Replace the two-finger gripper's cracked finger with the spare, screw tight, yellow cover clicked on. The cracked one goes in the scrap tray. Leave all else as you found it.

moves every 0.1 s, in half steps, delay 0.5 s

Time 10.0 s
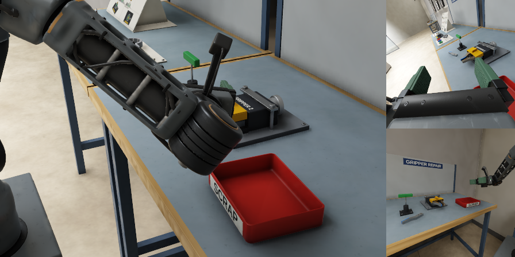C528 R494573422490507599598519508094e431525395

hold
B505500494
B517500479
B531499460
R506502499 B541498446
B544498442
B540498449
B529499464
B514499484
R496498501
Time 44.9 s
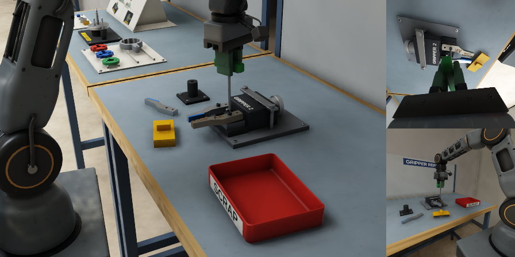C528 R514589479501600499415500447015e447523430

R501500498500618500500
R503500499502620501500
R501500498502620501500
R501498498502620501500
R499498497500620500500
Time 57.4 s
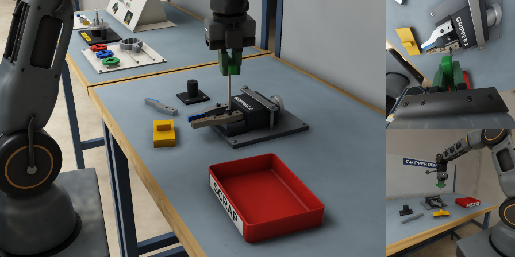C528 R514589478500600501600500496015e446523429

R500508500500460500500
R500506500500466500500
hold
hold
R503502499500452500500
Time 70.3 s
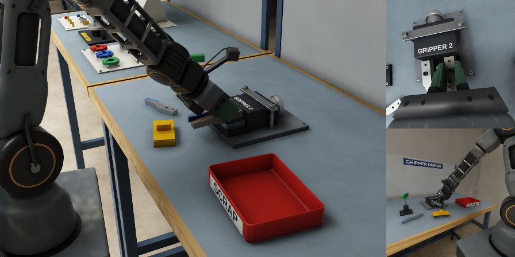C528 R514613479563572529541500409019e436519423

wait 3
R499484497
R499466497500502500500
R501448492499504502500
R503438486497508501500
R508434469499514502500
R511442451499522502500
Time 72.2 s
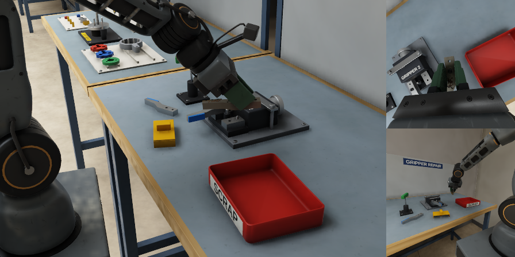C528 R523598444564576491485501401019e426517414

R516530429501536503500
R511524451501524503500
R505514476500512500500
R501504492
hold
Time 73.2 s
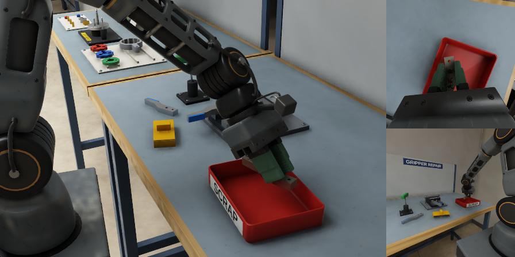C528 R530611410545579459433500426019e442519416

R502548501
R500538500
R500528500
R500514500
hold
hold
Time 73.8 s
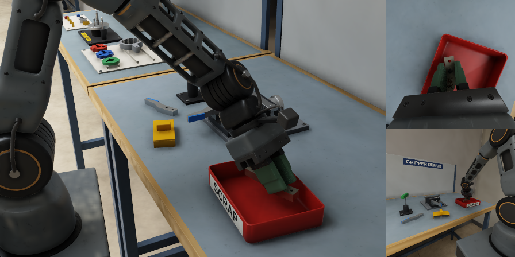C528 R532619411545579459433500426019e450522418

R500504500500498500512
hold
hold
hold
hold
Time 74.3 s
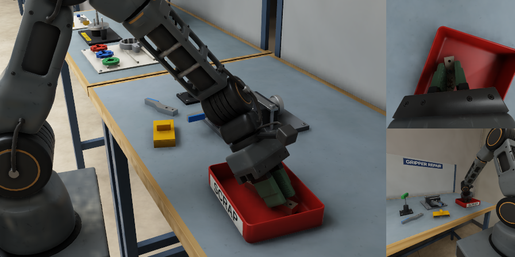C528 R532624411545579459433500426019e452523418

hold
hold
hold
R498478499502502501500
R498458499503502503497
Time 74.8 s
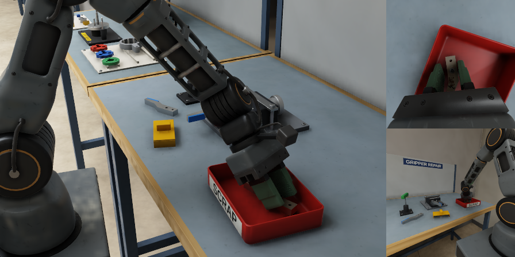C528 R532624411545579460434500425031e452523418

R498458499512500513500
R497474501523498529493
R497488503532498537500
R493496506537496541495
R493502508537496541500
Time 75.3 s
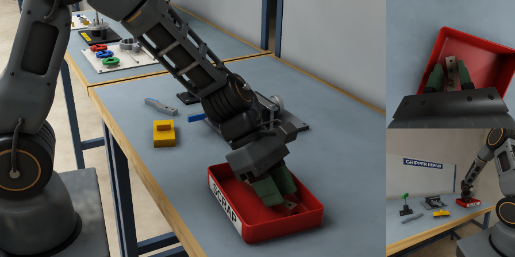C528 R531620411544580460433500426031e449522417

R495504507532496537500
R495506507525498528500
R496508505518498518500
R497506501511498511500
hold
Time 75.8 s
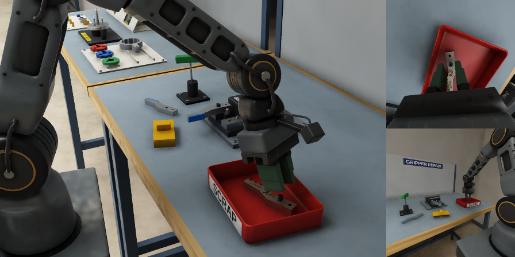C528 R530616411515598486434499424021e451522413

hold
hold
hold
hold
hold
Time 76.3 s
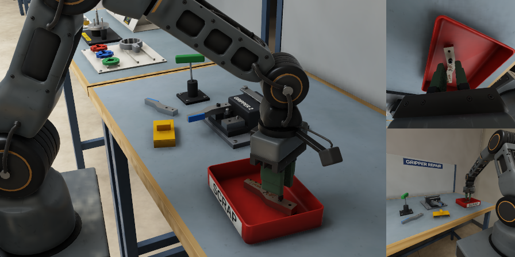C528 R530617412500600500436500423021e456525412

R501514498
R503528497
R503524497
R501512498
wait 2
R500500500500500500479
hold
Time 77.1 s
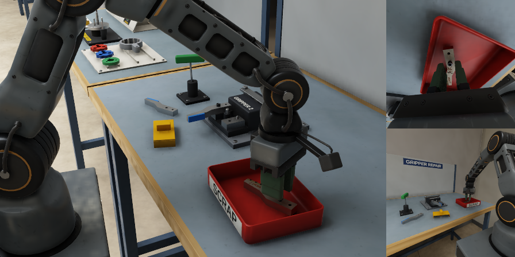C528 R530621412500600500436500423021e459526411

hold
hold
hold
hold
hold
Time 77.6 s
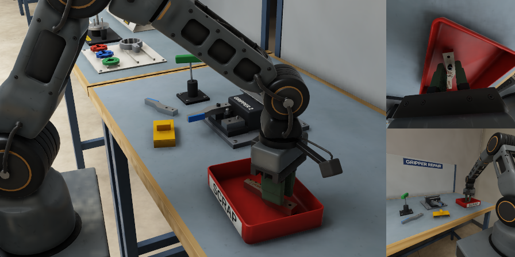C528 R530622412500600500436500423016e459526411

hold
R500494500
R500488500
R500484500
R500482500
R500480500
R500482500
R500490500
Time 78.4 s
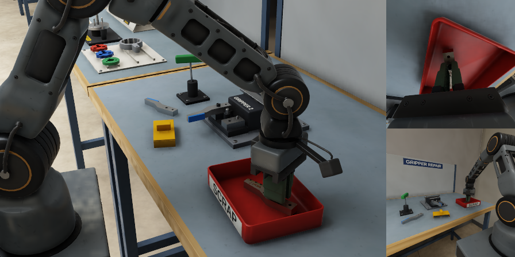C528 R530621412500600500436500423009e458525411

hold
R500500500
hold
hold
R494482510
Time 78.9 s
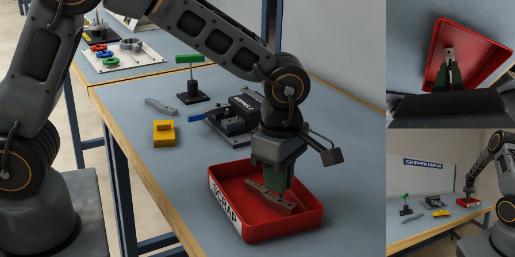C528 R530617412500600500436500423009e456524411

R485466526
R471466555
R459476578
R451484593500498500500
R446488597
R445490598
R446492601
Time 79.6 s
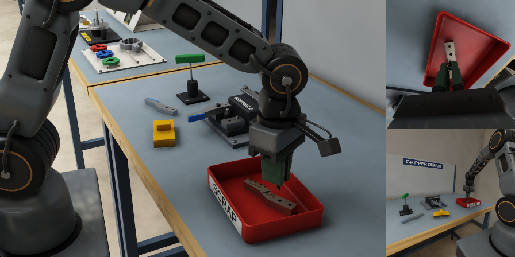C528 R528612416500600500436500423009e451522413

R446492601502498501500
R446492601
R447490599502498501500
R446490601
R446490601502498501500
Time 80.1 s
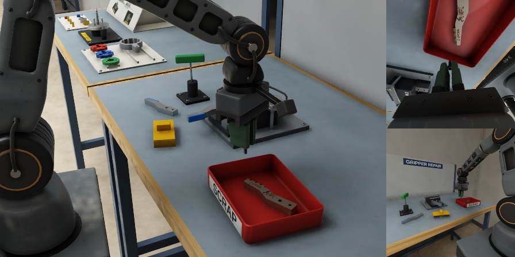C528 R514608441500600499436500423009e441519418

R445492603
R445492603
R446492601501498503500
R447492599
R449496598502498501500
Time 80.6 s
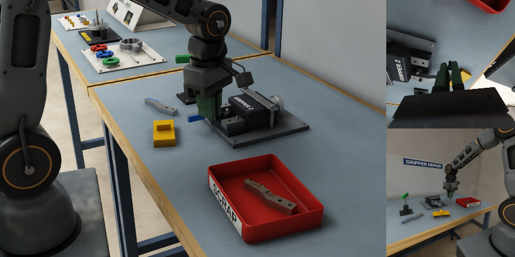C528 R498605470501600500438500422009e437519423

R451508594
R455522585
R466540568
R475556550500498500500
R486558529
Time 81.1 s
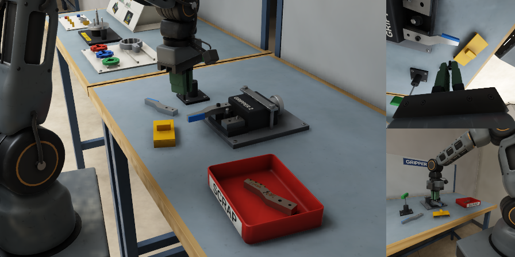C528 R483603497500600500439500421009e438521433

R495548513
R498526504
hold
R500500500
hold
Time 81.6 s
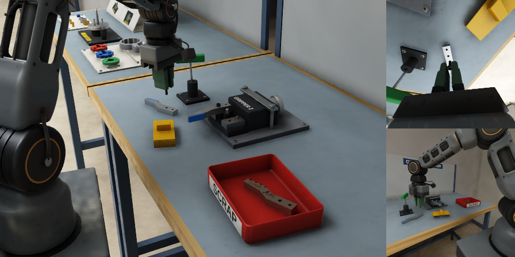C528 R474613513500600499440500420009e440527445

hold
hold
hold
R502502501
R504506500500502500500
R504508500
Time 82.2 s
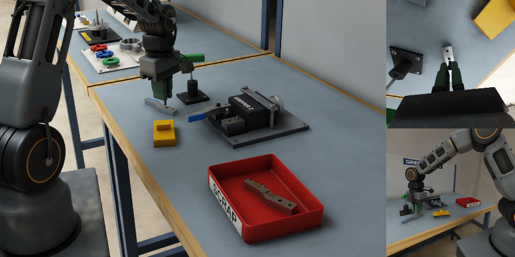C528 R474618513500600500440500420009e440527447

R502510501
R500510500
R500510500
R500506500
hold
R500500500
hold
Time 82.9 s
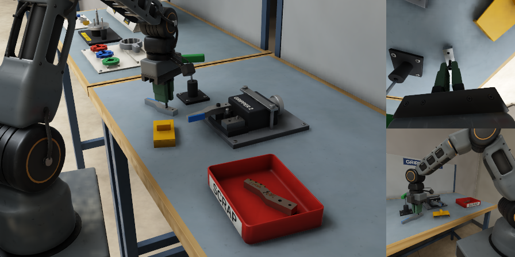C528 R475620513500600500439500420009e441528448

R500502500
R500508500
R500514500
R500510500
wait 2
R501500498500500500524
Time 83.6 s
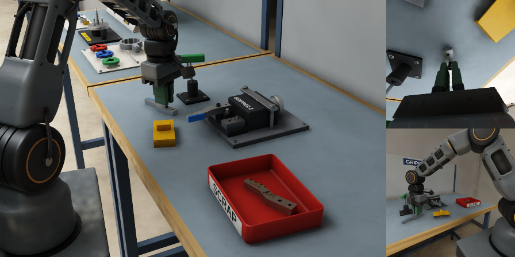C528 R475622514500600500439500420009e441529448

hold
R500500500
hold
hold
hold
hold
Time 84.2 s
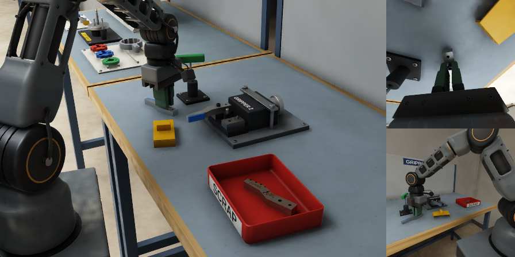C528 R475623513500600500439500420009e442529449

hold
hold
hold
hold
hold
